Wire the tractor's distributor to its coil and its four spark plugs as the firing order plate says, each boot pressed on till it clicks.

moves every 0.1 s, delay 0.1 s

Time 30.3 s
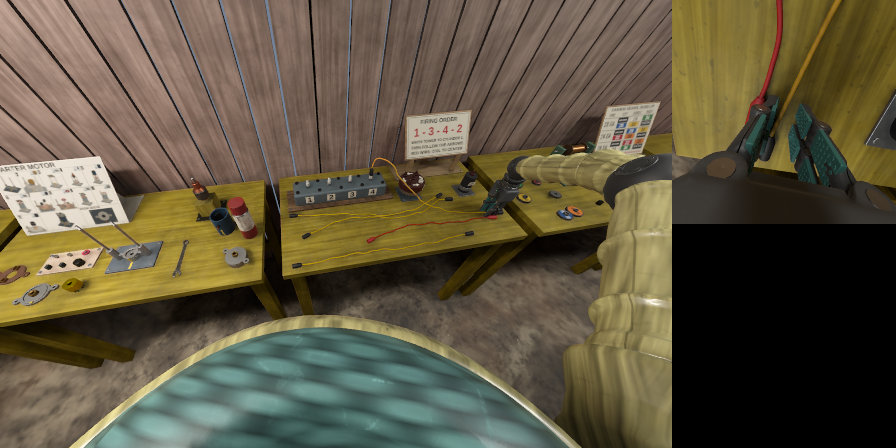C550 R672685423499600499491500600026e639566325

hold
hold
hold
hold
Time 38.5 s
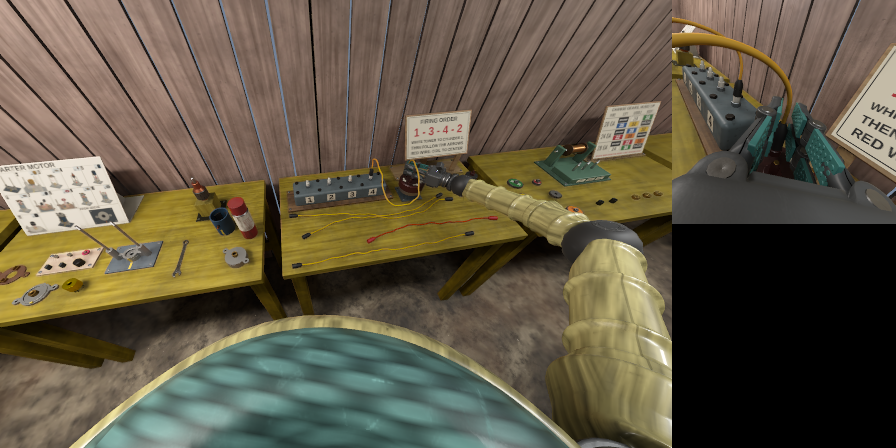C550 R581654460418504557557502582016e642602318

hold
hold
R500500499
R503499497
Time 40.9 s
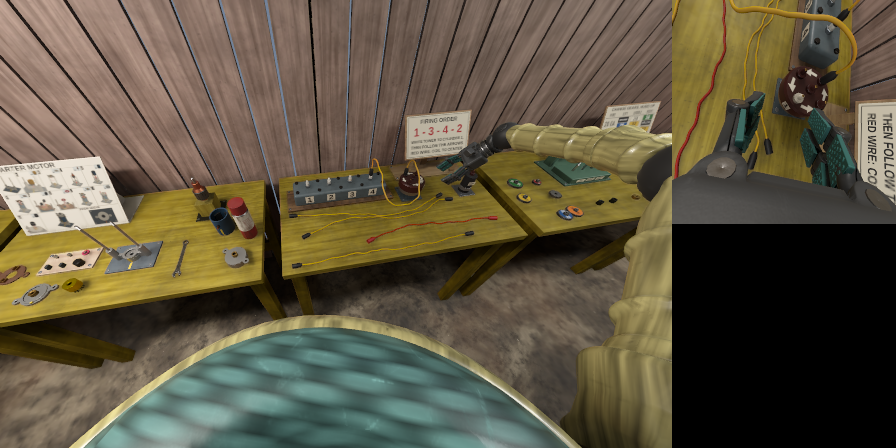C550 R614649441444582512491480597059e642556321

R506520508500491482500
R505521508500491482500
R504522507499491482500
R503522507499491482500e475503518
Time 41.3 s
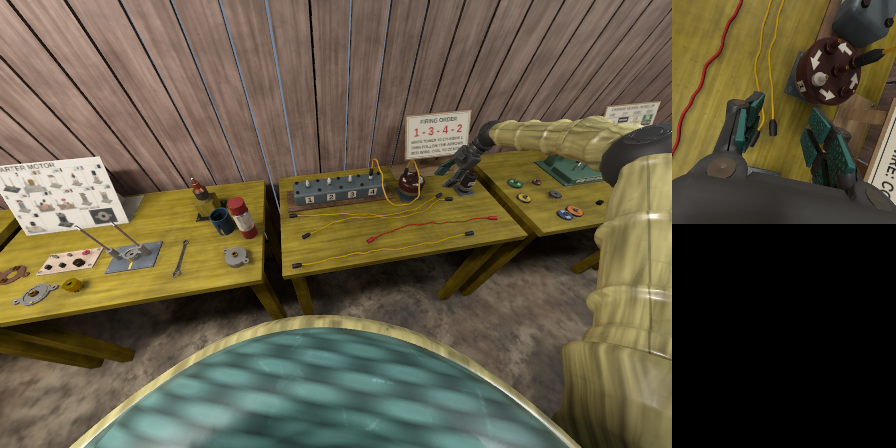C550 R617658444465594505473485595059e631555330

R502522506499491483500
R501522505499491483500
R501520506499492484500
R500515505500494487500
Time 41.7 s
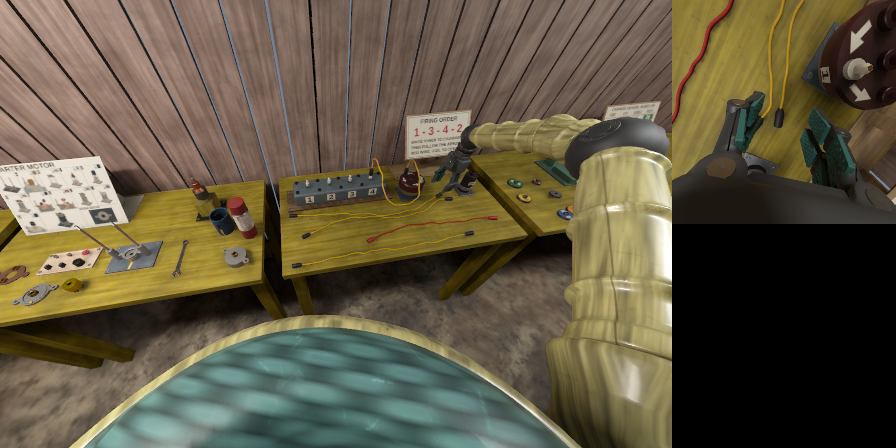C550 R619667446489599500458495591059e621556337

R500510503500495491500
R500504501
hold
R499500500500500499500
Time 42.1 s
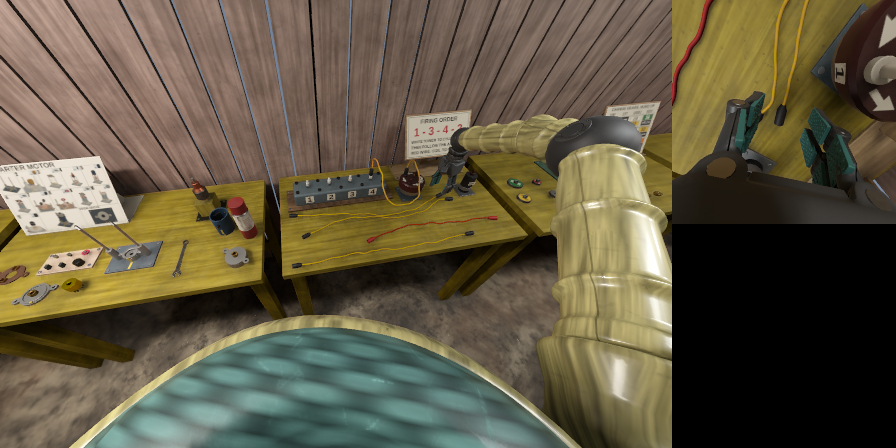C550 R619671448499600500452500588059e614557341

hold
R498500500500500500460
R492504496500499500460
R485511491500497500461
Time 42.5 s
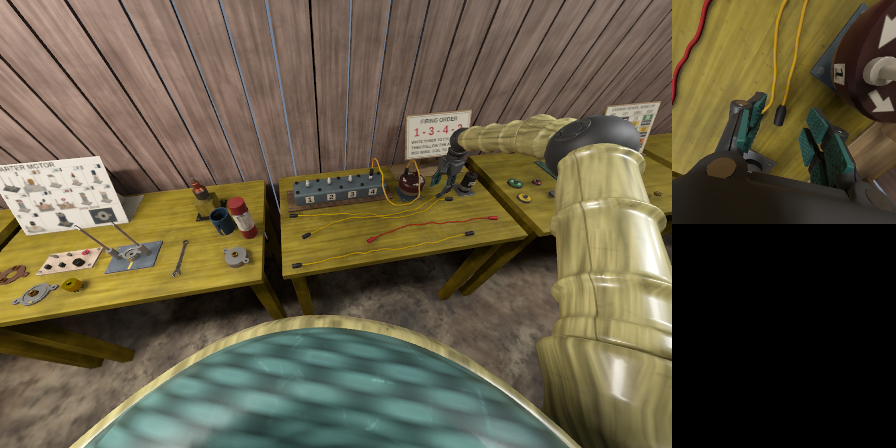C550 R619671447500600500452500588045e614557341

R477517487500496500500
R473522485499495500500
R480523489499496500500
R491521495500498500510e500511502
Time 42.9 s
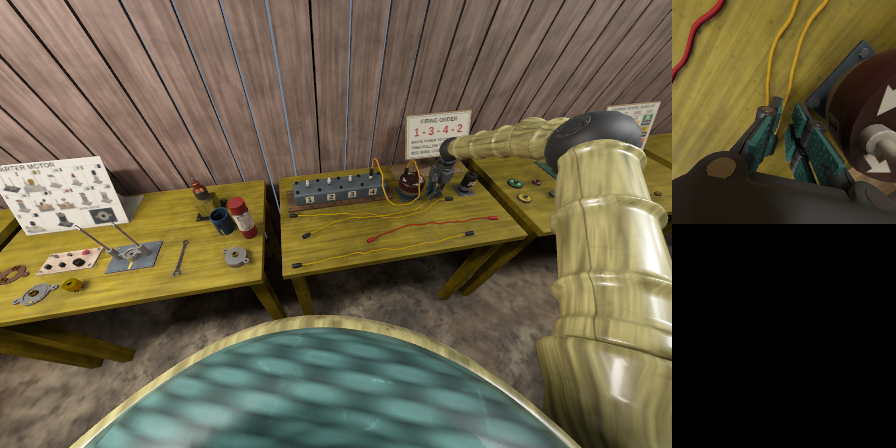C550 R609680442500600499447501585016e613555342

R498515498
R501509500
R504504503
R510504506
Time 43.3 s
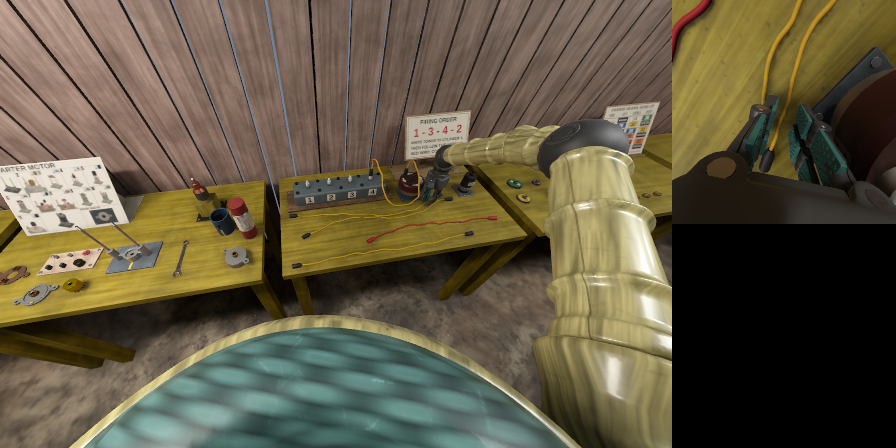C550 R608685442500600499446501584026e612559343

R517504509
R521504511
R520505510
R516505508500500500474
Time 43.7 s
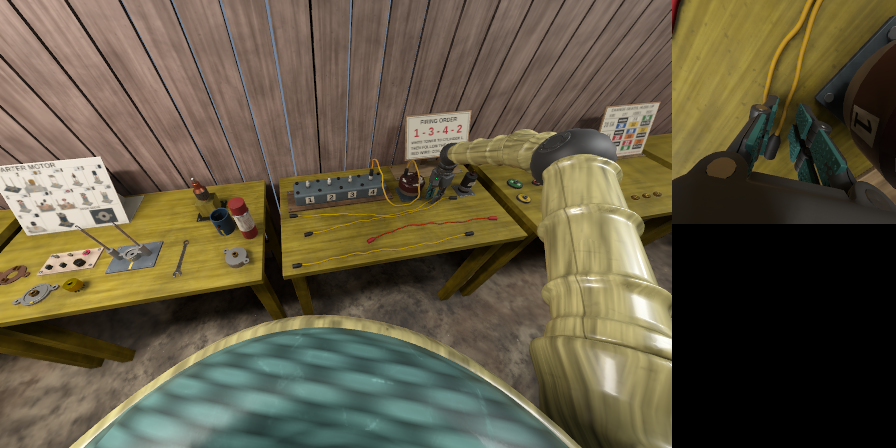C550 R615685445500600499446501584026e612564343

R511505505
hold
hold
hold
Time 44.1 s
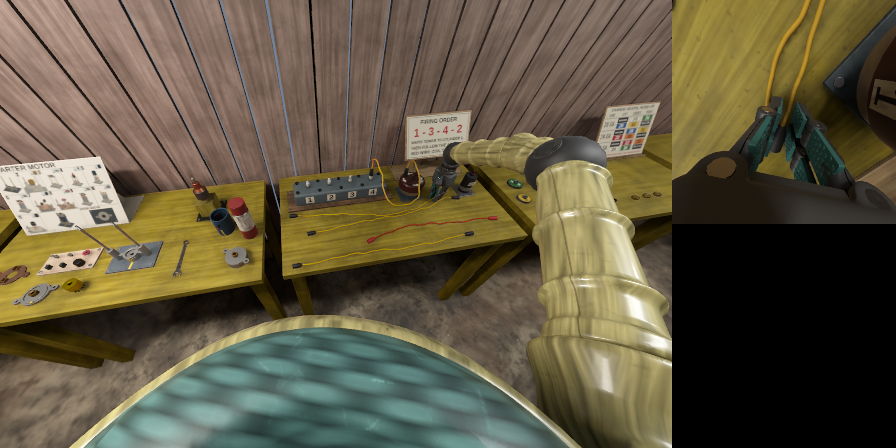C550 R618686447500600499446501584016e612568344

hold
R501499500500500501500
R501495500500501503500
R500488500500503506500
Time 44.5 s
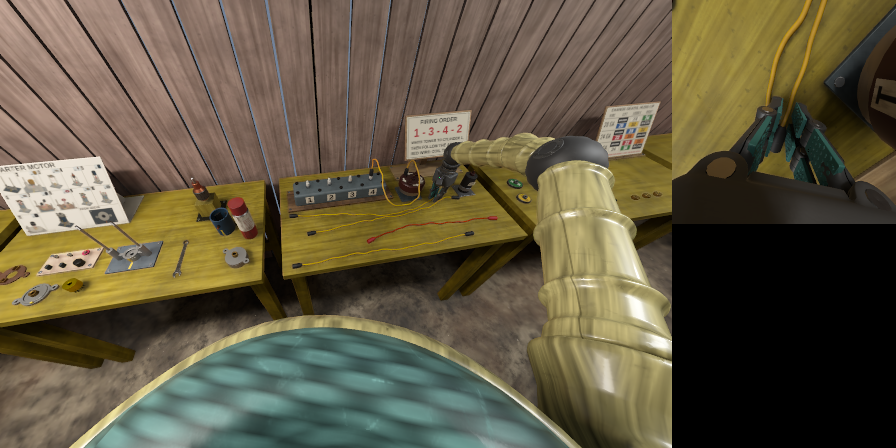C550 R618685447499600499446500584016e612567343

R499482500500505509500
R499480500499506513500
R499482499499508516500
R499483500499508517500
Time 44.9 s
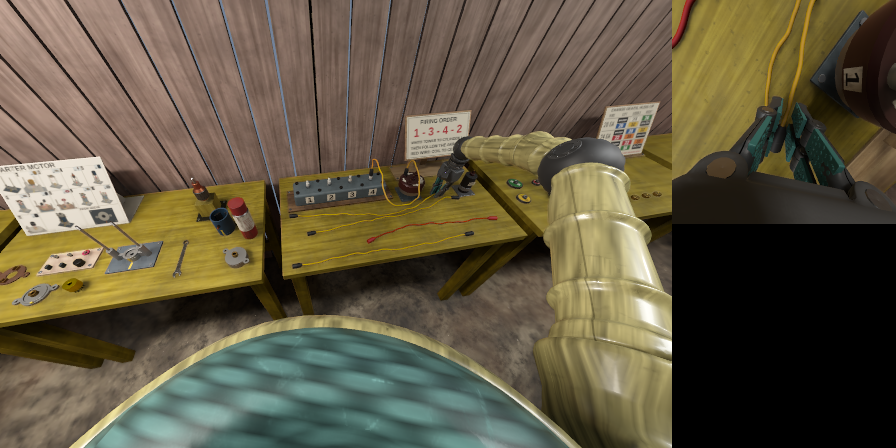C550 R618678447483599499454493588016e617567341

R499481500499508517500
R498481500499509517500
R497481500499509517500e517513489
R497482501500508517500e515513491
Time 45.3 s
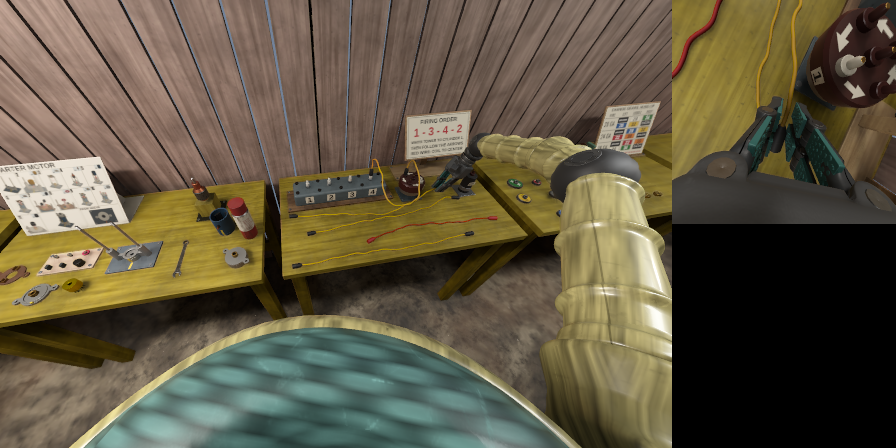C550 R617670447459591501469485594016e624570337

R498482501500508517500
R497482501499508517500
R496481501499508517500
R496481502499508517500
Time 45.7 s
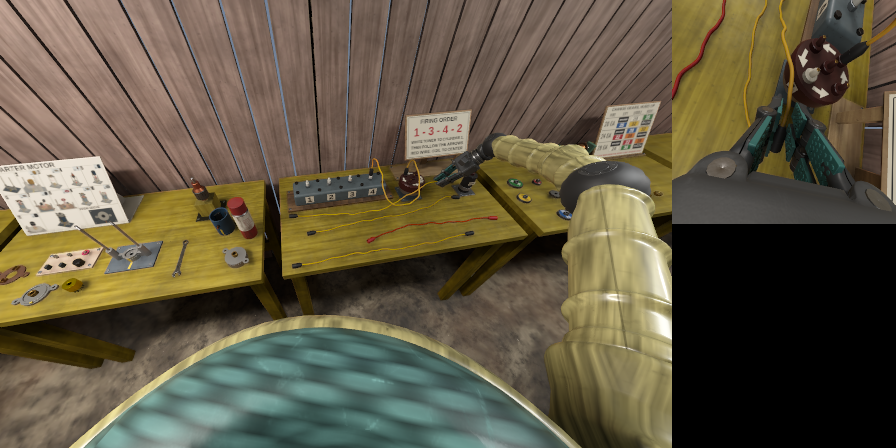C550 R616662448438578507485480597016e630575333

R497481502499509517500
R495482503499509517500
R494482503500508517500
R494482503500508517500
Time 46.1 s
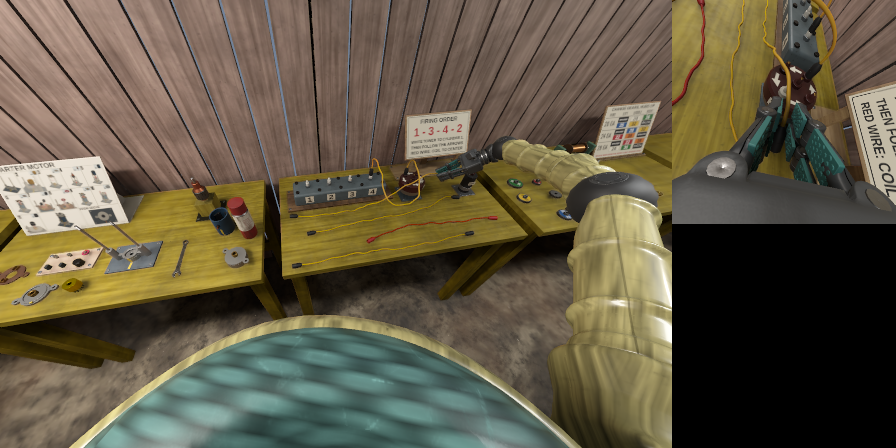C550 R614654449422561515504480598016e634578329

R493483504499508517500
R492484505499509517500
R490485506499509517500
R489487506500508517500e509516490
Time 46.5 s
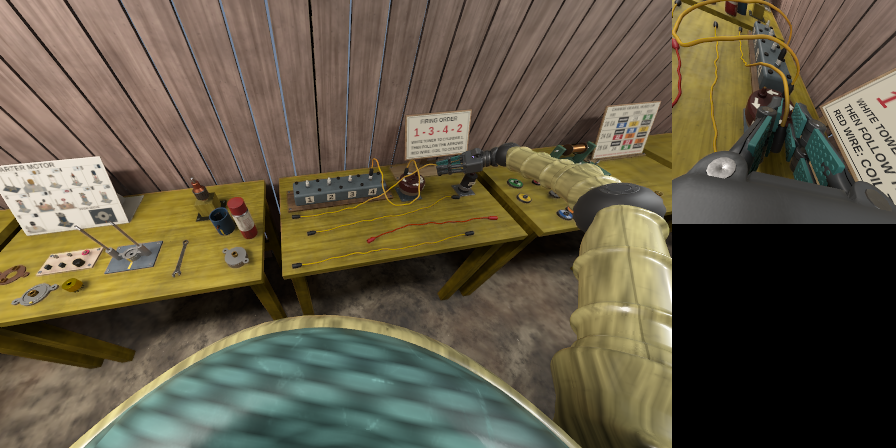C550 R611647451412540525521485597016e638582326

R488489507500508517500
R486494508499509517500
R484497509499509517500
R484500509500508516500
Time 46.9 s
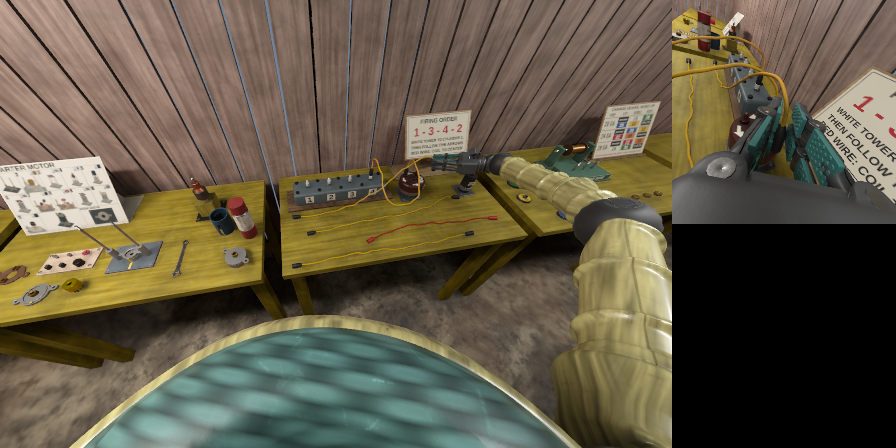C550 R605643455409518537536493593016e641589322

R483503509500507514500
R481505510500505510500
R480506510500503506500
R482504508500502503500
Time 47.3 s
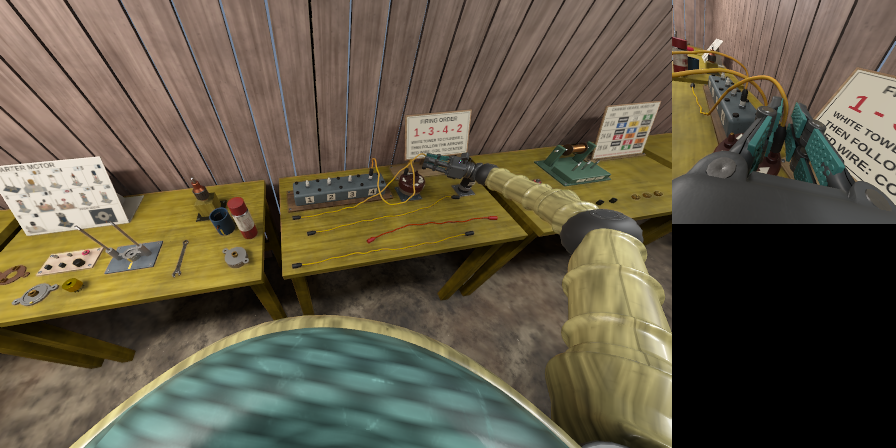C550 R598644459411501545545501589016e640597322

R487503505
R495501502
hold
hold
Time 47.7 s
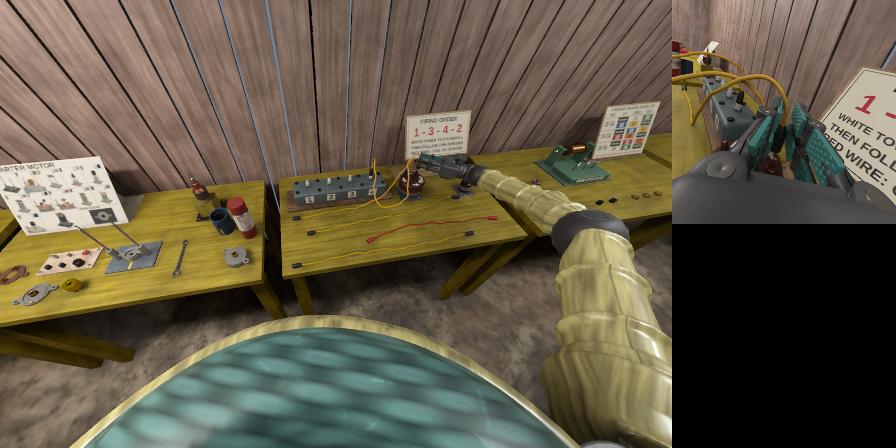C550 R594646461411500546546501589016e637599324

R499499500
hold
hold
R499502501499500499500
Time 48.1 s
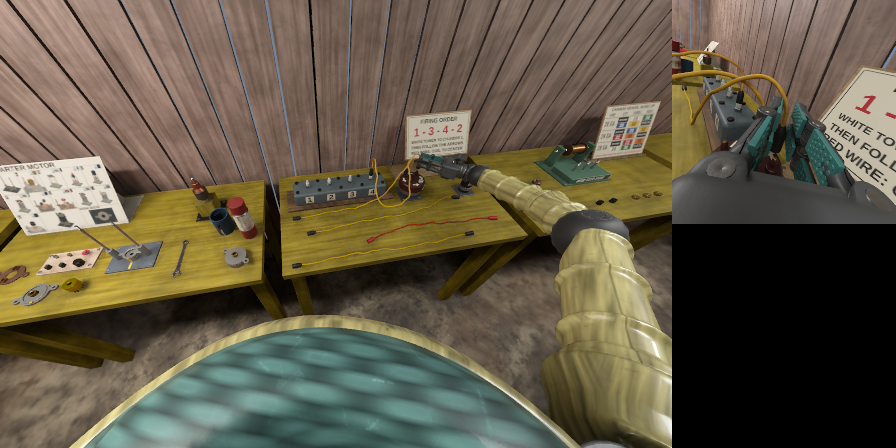C550 R594645461411500546546501589016e637599324

R499505503
R499508503499500498500
R499511503499500498500
R499511502
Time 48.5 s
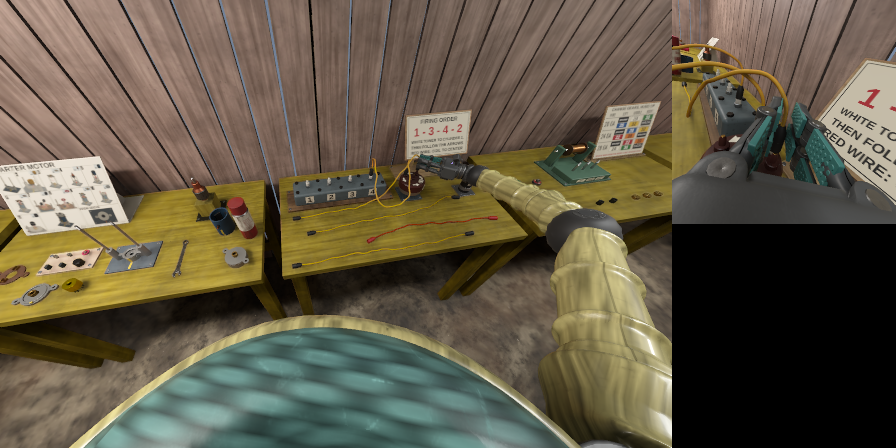C550 R594648462411502546546502589016e636600325

R499511500
R499512499
R499515499
R498514499
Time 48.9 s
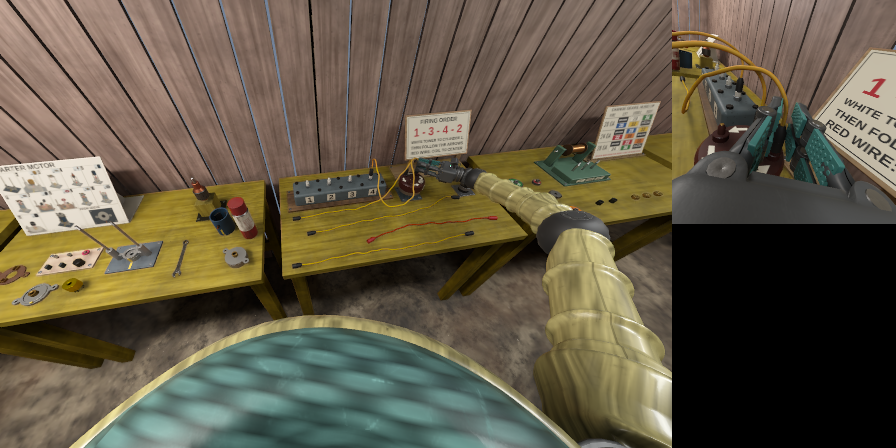C550 R594653463411502546546501589016e633603327

R498513499
R498514499498500498500
hold
hold
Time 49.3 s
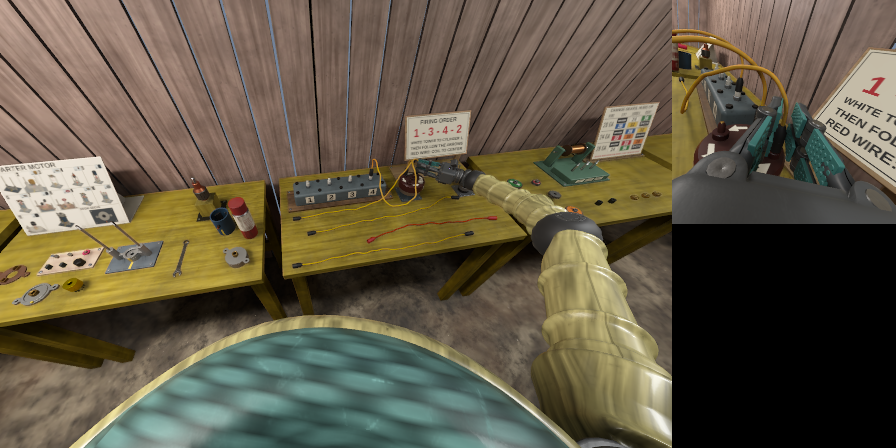C550 R594653463411501546546501589016e632605328

R498518499
R498521499
R497522499
hold
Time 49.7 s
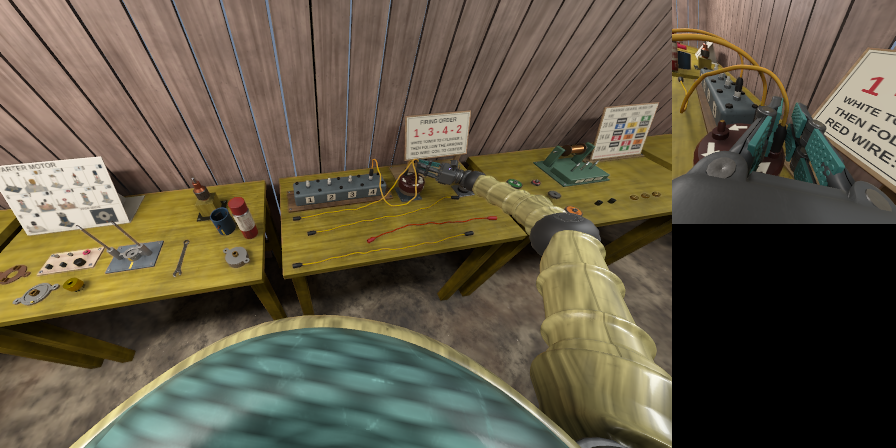C550 R595654464412500547547501588016e631605328

hold
hold
hold
R497514500
R498508500
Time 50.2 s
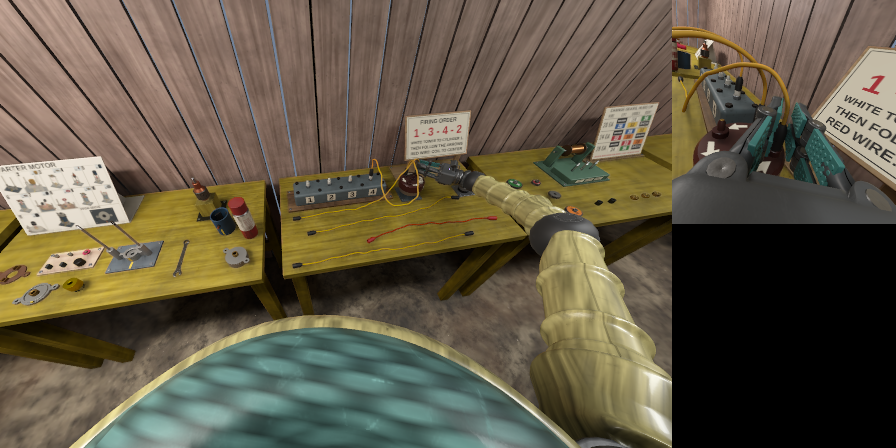C550 R595654464412500547547501588016e631606328

R498502501
R499498501
R499497501
hold
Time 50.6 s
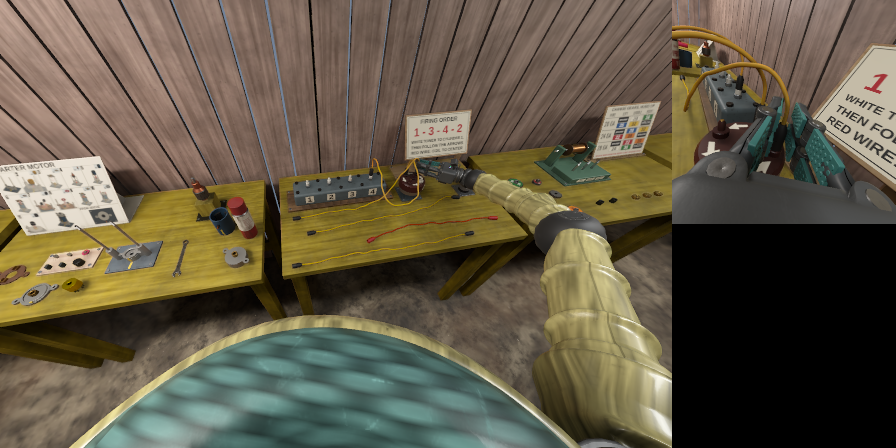C550 R594654463411503546546502589016e632603327

hold
R499497501501500500510
hold
hold
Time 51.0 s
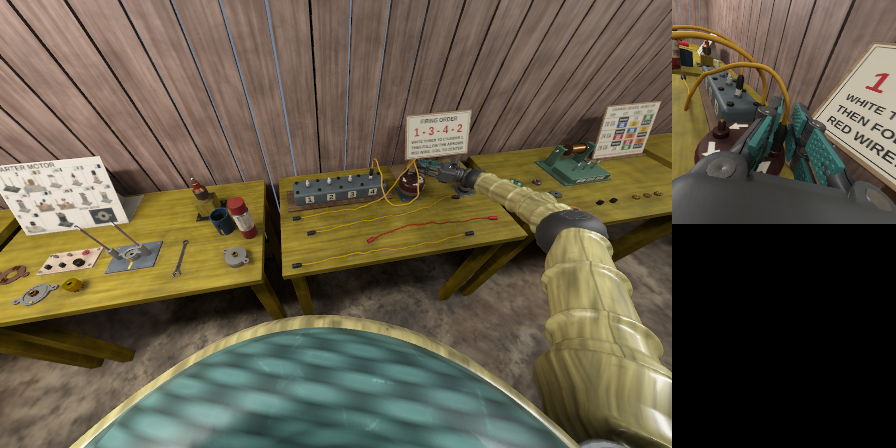C550 R594654463411504546546502589016e632603327

hold
R503500498
R507499495
R514496489498502501500e519496486
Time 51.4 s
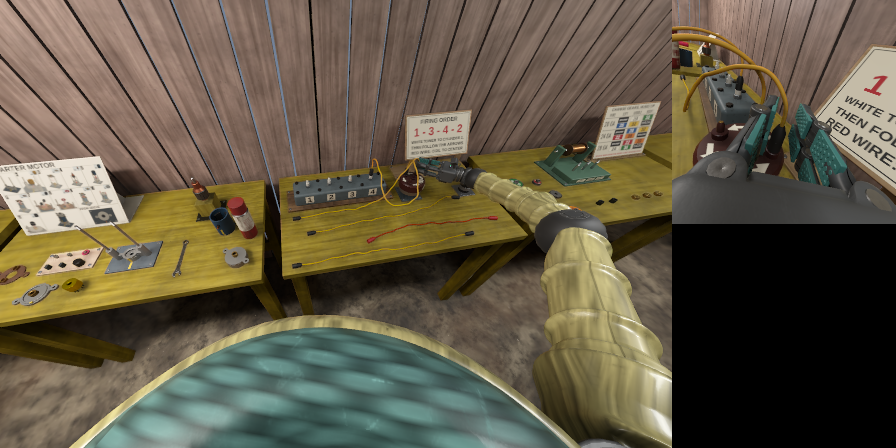C550 R595653463411504546546501589026e632603327

R520494480496504501500e534489474
R523491470494506500500e546476464
R520488463491509501500e551464456
R515487458488511501500e551463449
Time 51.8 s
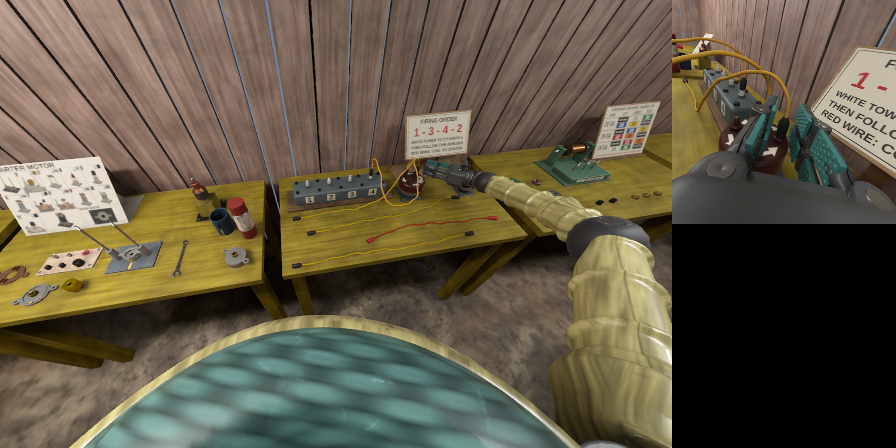C550 R602651455414506551551507586026e646597316

R509487453486512501500e548467442
R501485451486512501500
R492484452486512501500
R483485455486513501500
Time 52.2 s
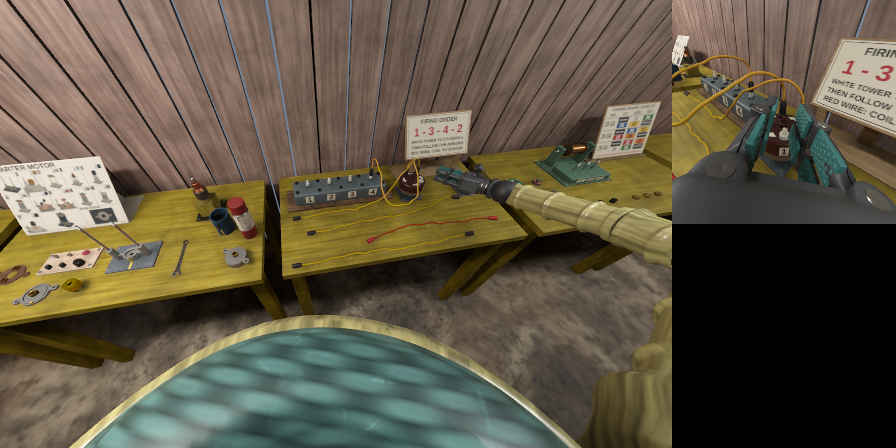C550 R607645435425515564566523572026e666582292

R473487459486513501500
R466488464486512502500
R460490470486512502500
R456492474486512501500
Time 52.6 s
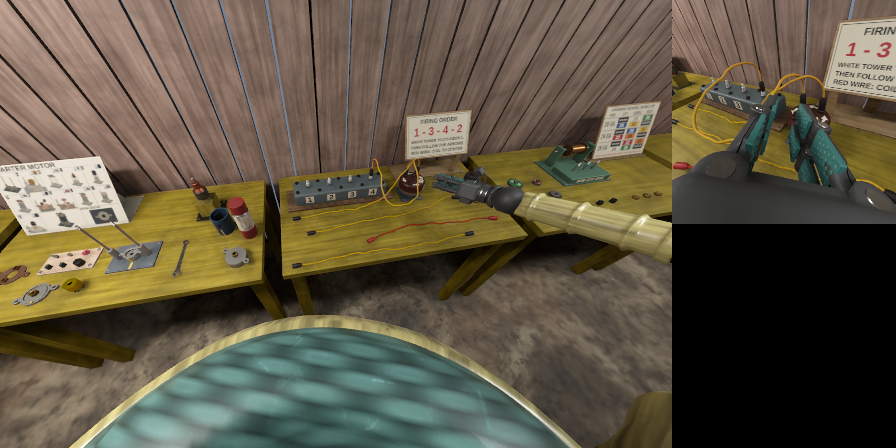C550 R596639417438528573578538550026e675573274

R453494478486512501500e500502501
R451495482486513501500e496505512
R450496486486513501500e491503523
R449498488486513501500e487501532
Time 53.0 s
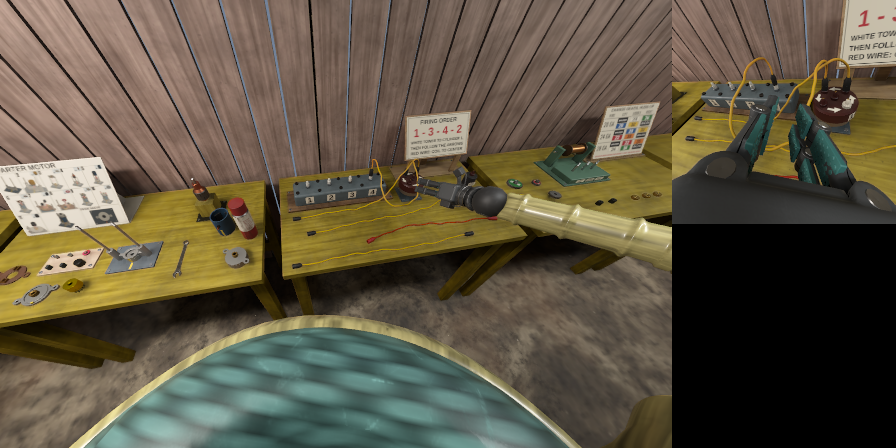C550 R576637407453543577584548525026e676574274

R448499490487513501500e482499540
R447500492486513501500
R447501494486513501500
R447503495486513501500
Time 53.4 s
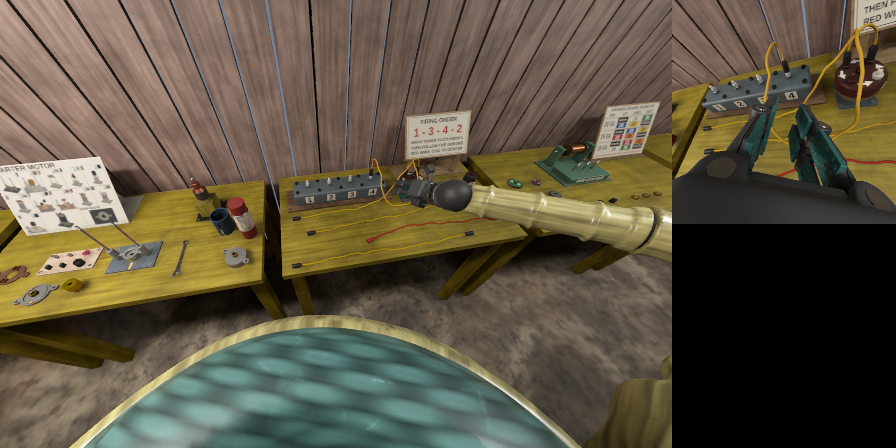C550 R554636402467559574586552498026e668574290

R447504496486513502500
R447504498486513501500
R448506500486513501500
R447507501486514501534e448500550
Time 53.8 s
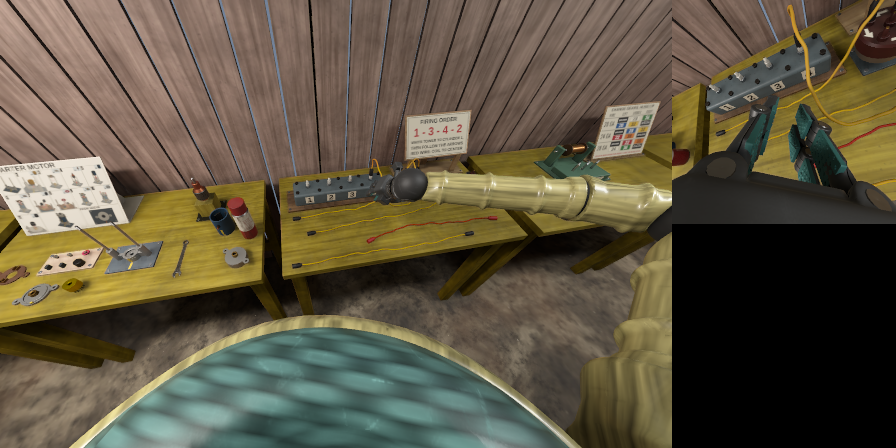C550 R531638400479573565581550470026e651571314

R448509501486514501500
R448510502487513501500
R449511504487513501500
R449514505486513501500
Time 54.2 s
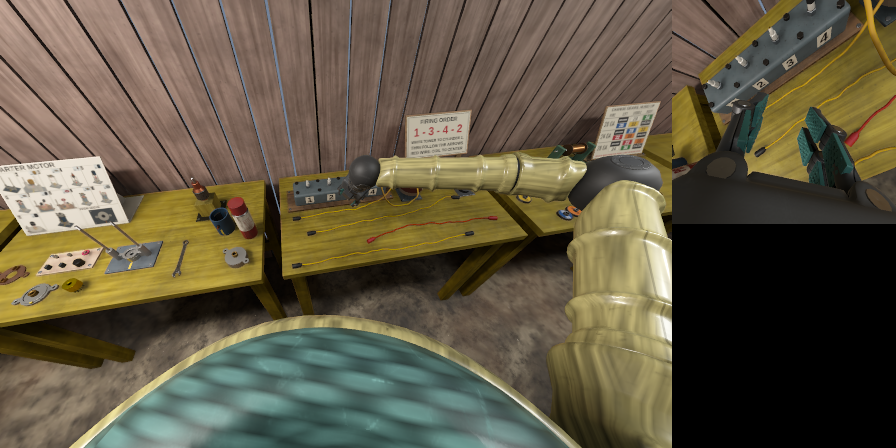C550 R509641401491585552571542444061e627571335

R450516507486513502500
R452518508487513502500e446517524
R454521510487513501500e444522521
R456524511486513501500e446521517
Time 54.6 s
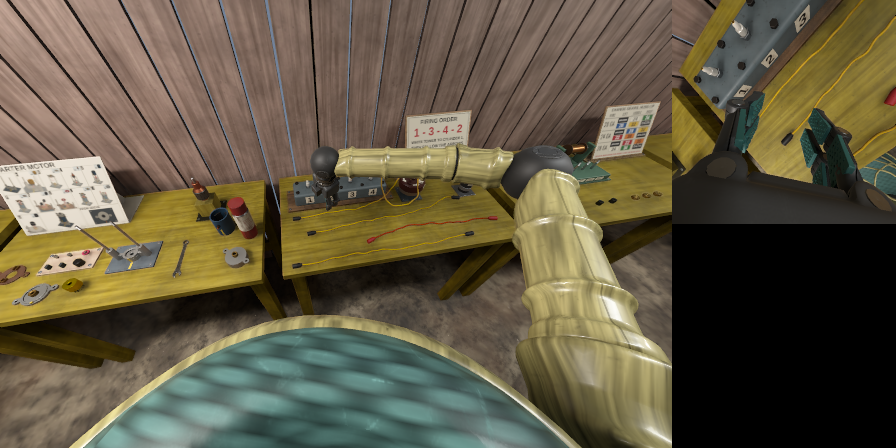C550 R487649404498594533557529423060e602576348

R458528513487513502500e448523513
R462530515488513502500e450526509
R468532515488512502500
R475531514489510501500
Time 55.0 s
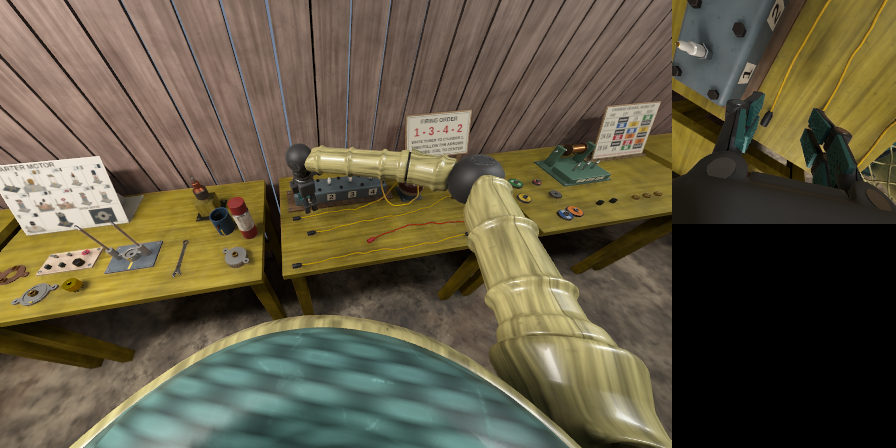C550 R469660410501599513540512409060e578586354

R485524511493507501500
R492515507496505501500
hold
hold
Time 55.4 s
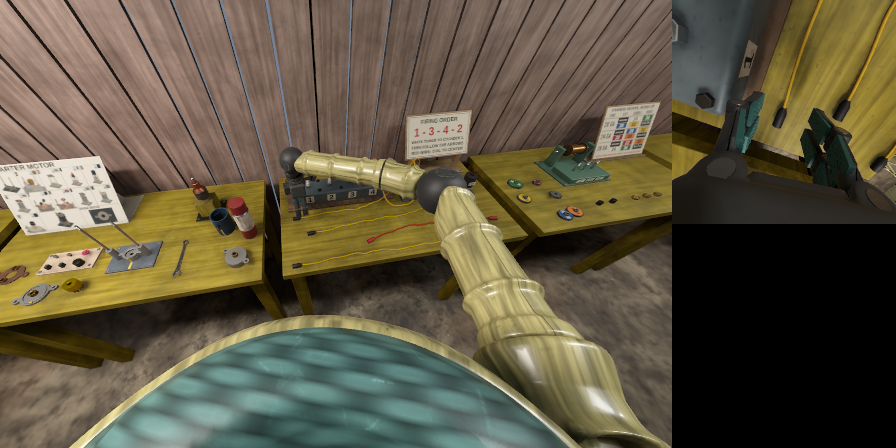C550 R461671414500600499528499404060e564595355

hold
hold
hold
hold
R501500500
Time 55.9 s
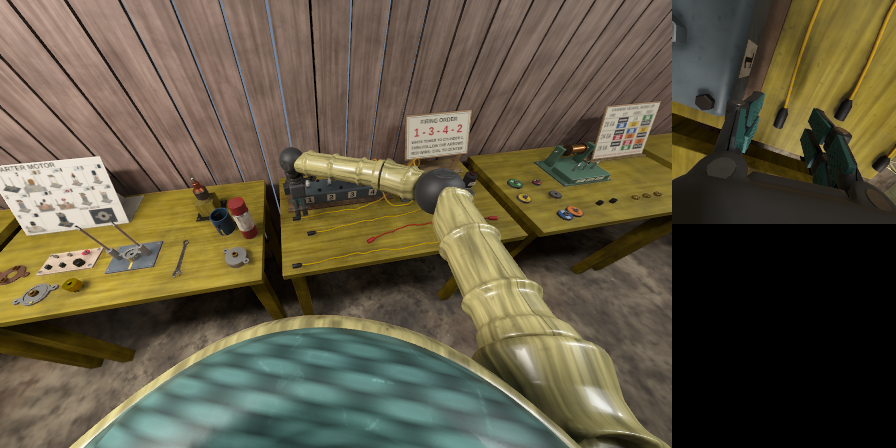C550 R461671415500600500528500404060e564595355

R501501500
hold
R500500500
hold
R500500500500500500470
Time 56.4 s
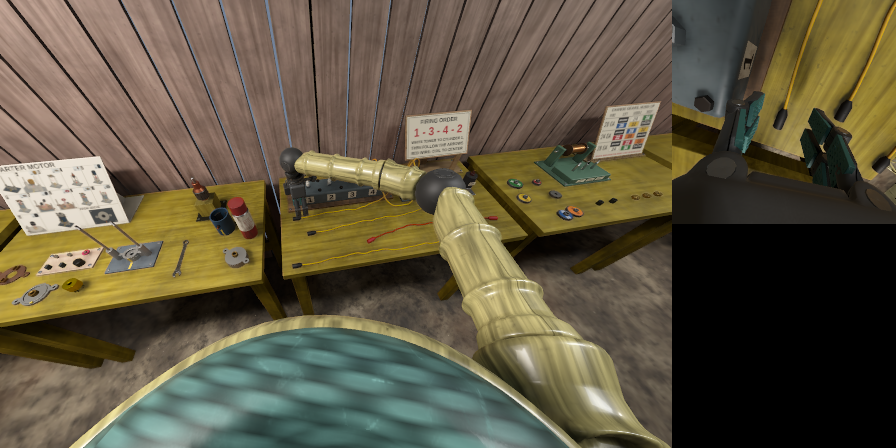C550 R461671415500600500528500404060e564595355

R499504499500501500500
R498510498500502500500
R498518498500503500500
R498524498500504500500
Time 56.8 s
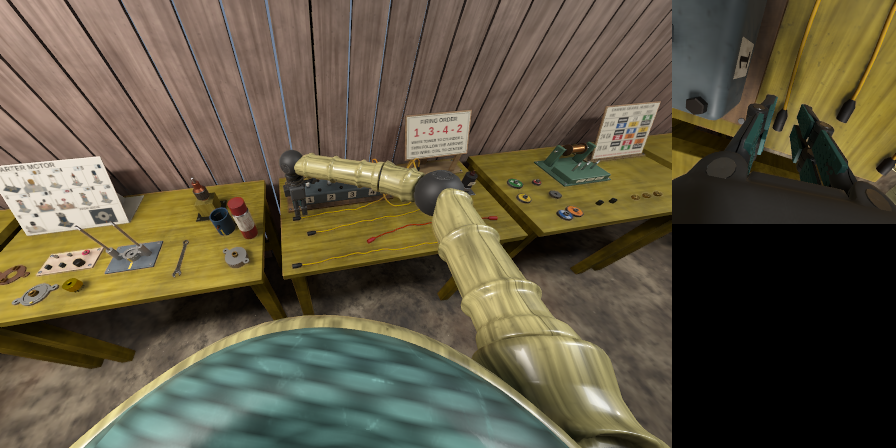C550 R460674414500600500526500403030e564596355

R498523498500503500500
R499519499
R499514499500501500500
R500508499
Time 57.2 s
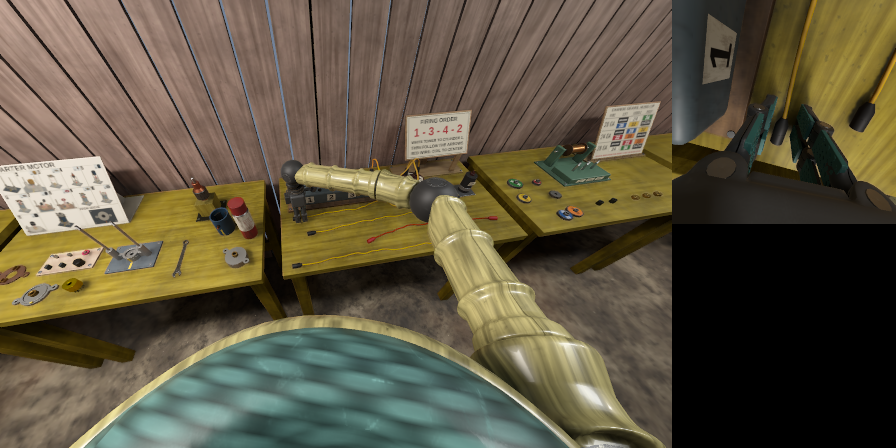C550 R460684414500600499522499403030e562601354

R500503500
R500502500
hold
R500502500500500500490
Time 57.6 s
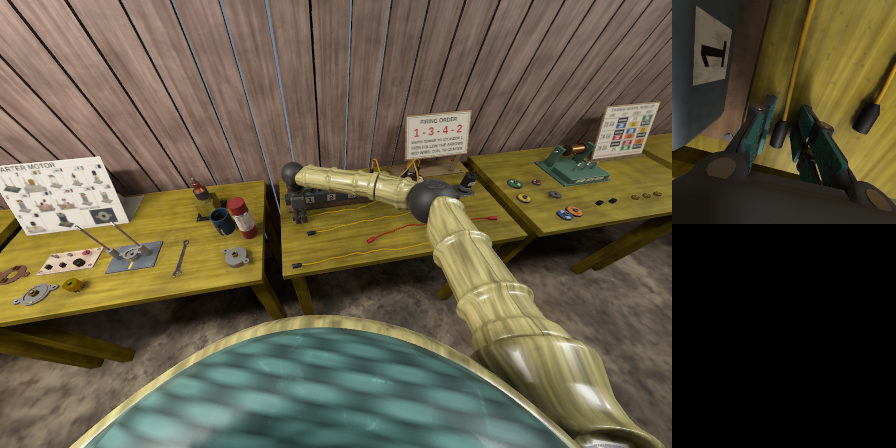C550 R460685414500600500522500402030e561602354

R500502500500500500490
R500502500500500500490
R500502500500500500490
R500502500500500500492
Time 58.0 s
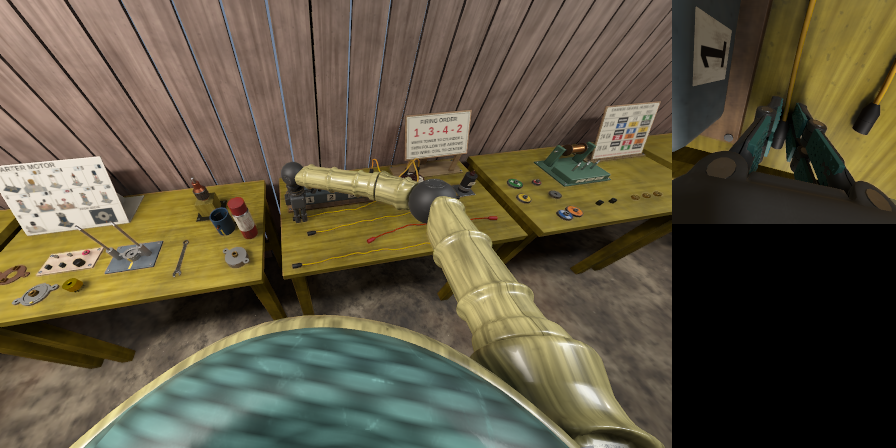C550 R460685414500600500522500402017e561602354

R500502500500500500492
R500502500500500500492
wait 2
R500498500500499499500
R500493500501499498500
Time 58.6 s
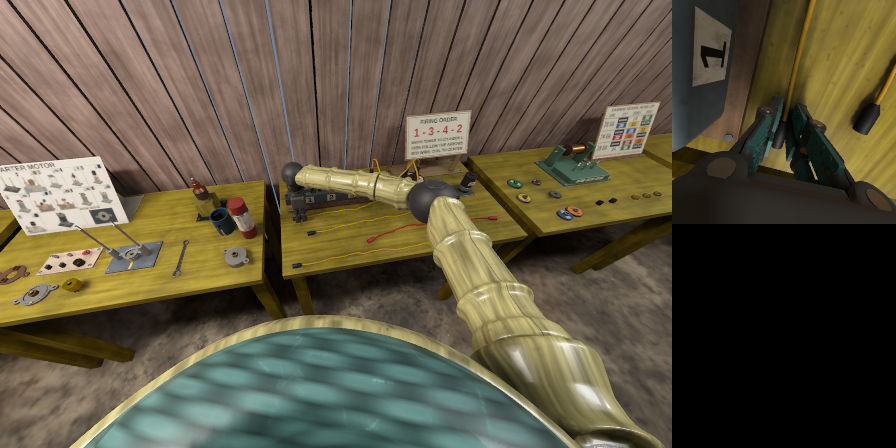C550 R460685414500600500522500402016e561602354

R501484500504497496500
R502477501507495493500
R504473502509494490500
R507473502510493488500
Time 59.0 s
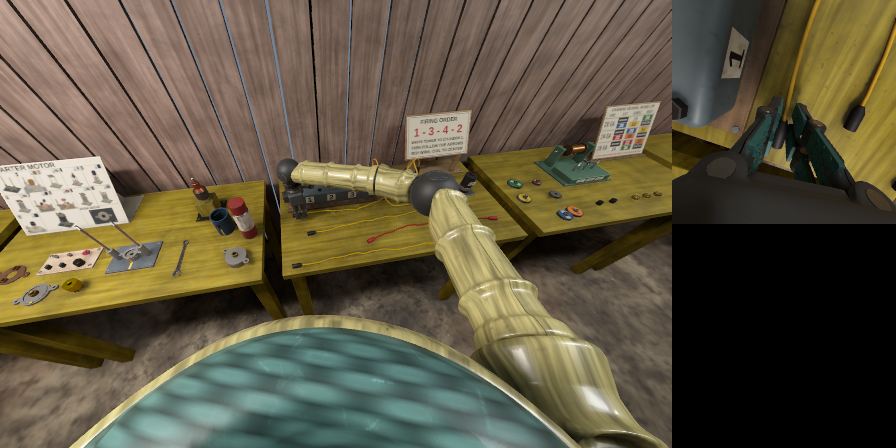C550 R461678414508599507527505404016e561596355

R510473503510492487500e497474503
R512474504510492487500e499474502
R514475505511493488500
R516477505511493487500
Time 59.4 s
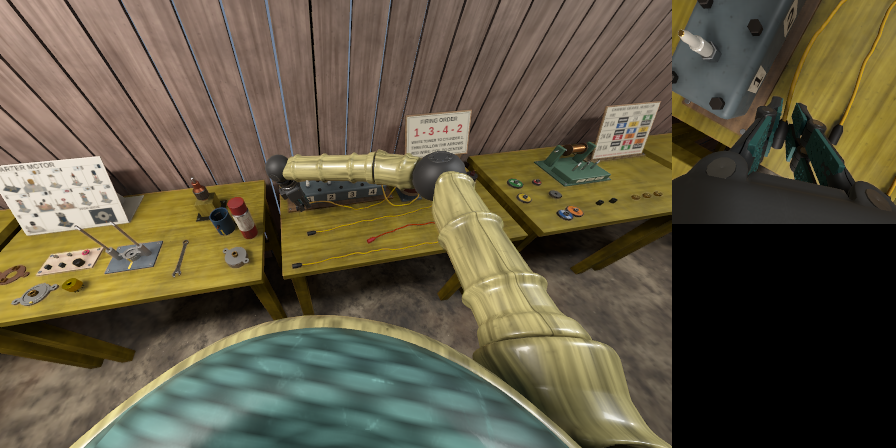C550 R465666416524594525540514410016e560584357

R518478506511492487500
R519479507511492487500
R521480508511492488500
R521482508510492488500
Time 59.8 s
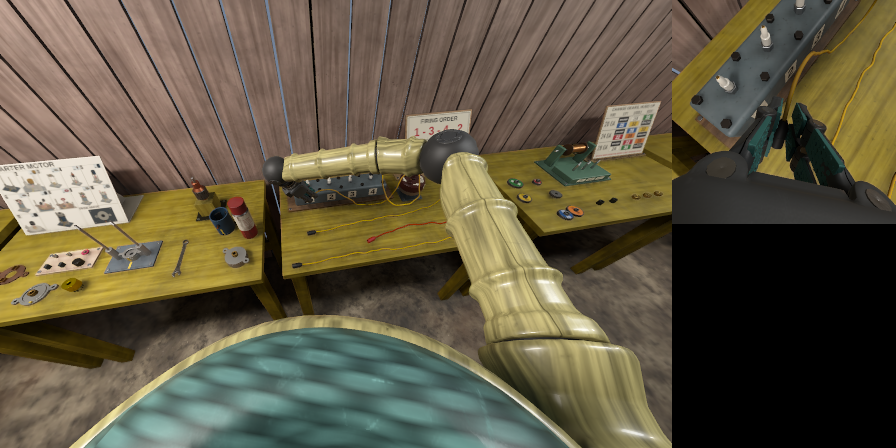C550 R474656419536582544554520418016e561571357

R522484509510493487500
R522485510511493487500
R522486510511492488500
R523487510511492488500
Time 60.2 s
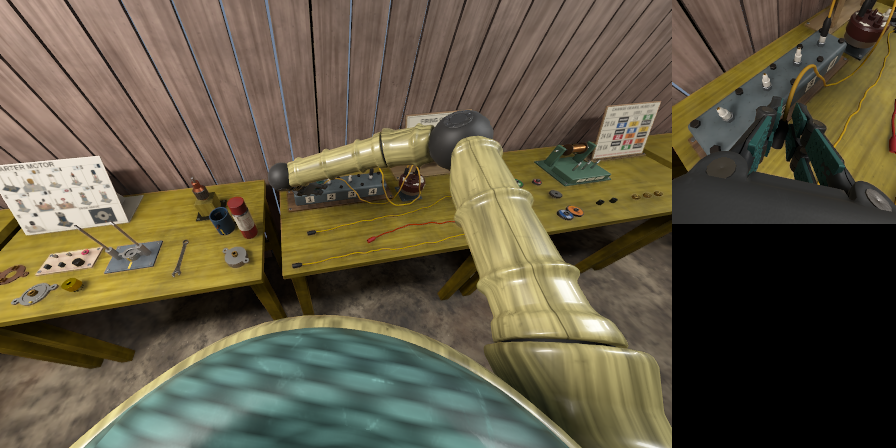C550 R484649423544566561567521429016e563561356

R523488511511493487500
R523490513511493487500
R522491515511492487500
R523492514511492488500
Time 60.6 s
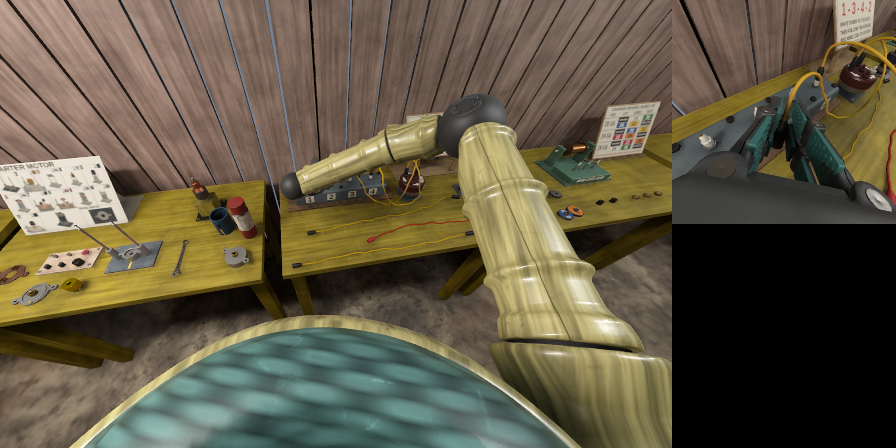C550 R494645428547546576579518441016e564553355

R522493515511492488500
R521495517511492487500
R520498519511492487500
R518499520511493488500
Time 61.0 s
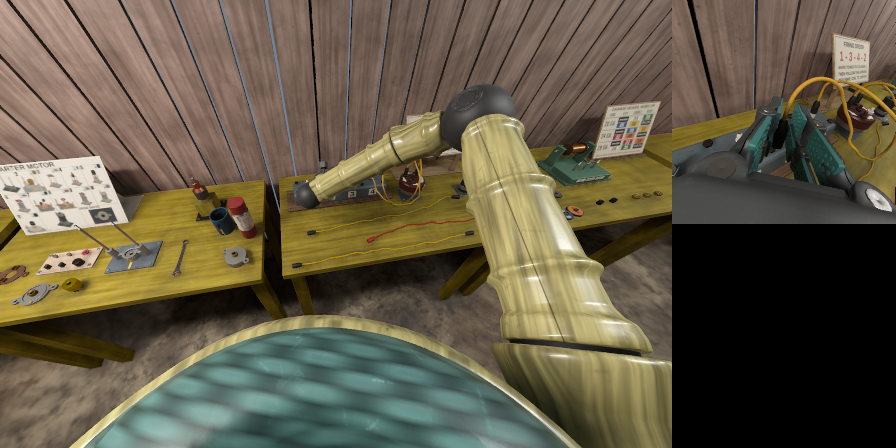C550 R504642436543524587588511454016e564549354

R516501522511493489500
R514503523509493490500
R512505523506495493500e493507502
R510506523504497496500
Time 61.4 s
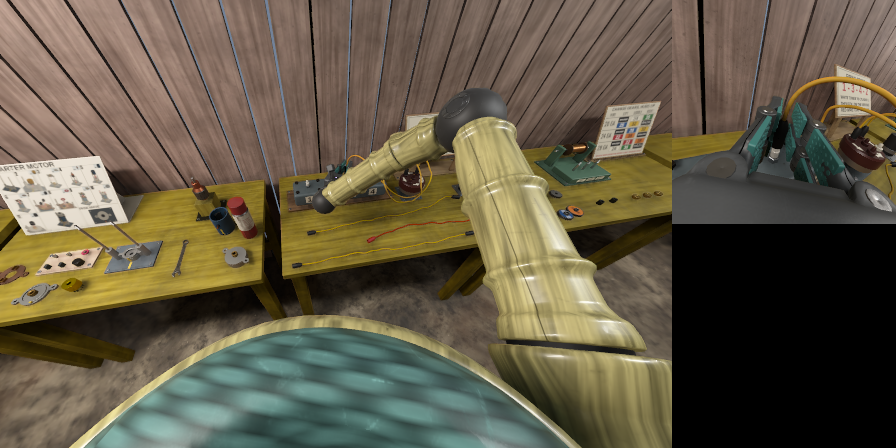C550 R511643446536504593593502464016e562551355

R506505517502499498500
R503504511
R502501505
hold
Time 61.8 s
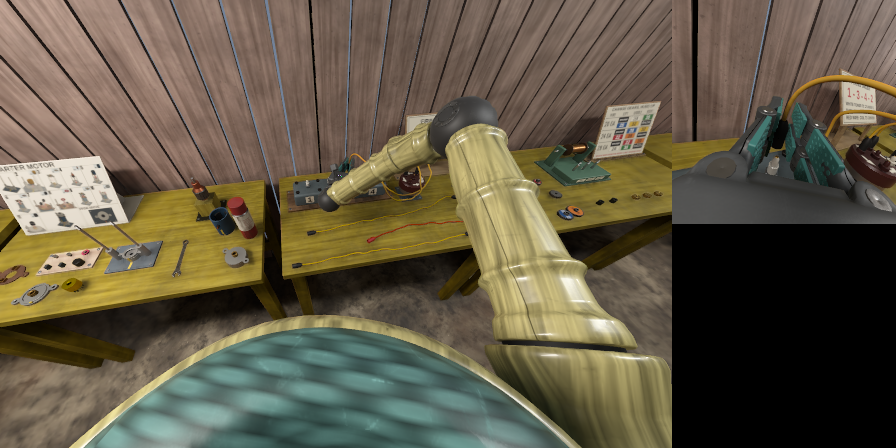C550 R513646453534501594594501466016e561555355

hold
hold
hold
R501503499
